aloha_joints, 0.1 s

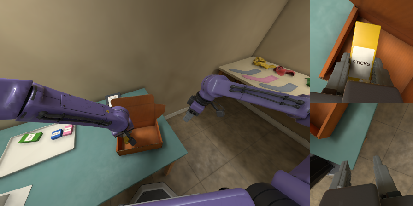R joints 137 67 51 124 -41 -86 24, 426 -217 202, 6 25 -97, 76 -64 -11, 40. L joints 149 11 33 128 -56 -44 114, 417 117 120, 25 8 -96, 38 -92 2, 39. Torso joints 681. Base. Camera 130 -10 638, 68 -8 -72, -12 -99 0
[2.606, 0.187, 0.573, 2.232, -0.972, -0.764, 1.996, 0.41, 2.398, 1.169, 0.882, 2.155, -0.724, -1.496, 0.417, 0.42, 0.681, 0.000, 0.000, 0.000]

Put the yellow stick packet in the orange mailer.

[2.511, 0.008, 0.736, 2.076, -0.973, -0.787, 1.972, 0.37, 2.398, 1.170, 0.882, 2.155, -0.723, -1.496, 0.416, 0.42, 0.681, 0.000, 0.000, 0.000]
